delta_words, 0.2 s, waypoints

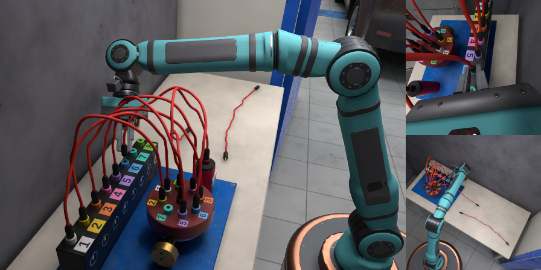R -154 536 715, 6 75 -66, -100 0 -9, 14. Base. Camera 704, 4 56 83, 100 -7 0

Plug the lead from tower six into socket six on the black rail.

R down 10 close 14 B500500500
